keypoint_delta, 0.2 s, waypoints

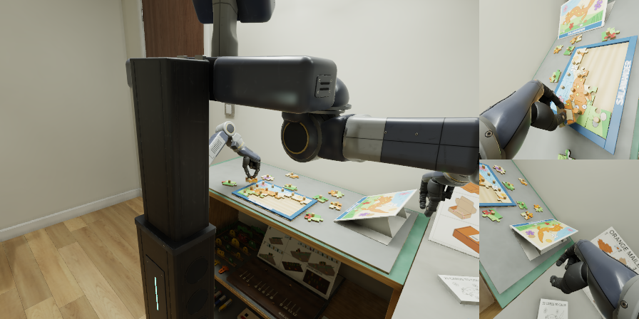R 518 329 612, 1 100 3, 30 -4 95, 12, tips 15 28 125, 15 66 126, 6 44 74, -10 40 66, -21 39 60. L 71 436 1065, 4 100 1, -99 4 -13, 0, tips 15 -36 124, 18 -57 126, 6 -45 63, -10 -42 56, -22 -41 51. Base. Camera 518, 1 32 95, 100 -4 0

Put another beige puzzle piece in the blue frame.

R500500500501500505498500496t500499500i500500500m500499499r500500499l500500499 L546500470501501502501501490t504484494i500516494m500500500r500499500l501500500 B500500500
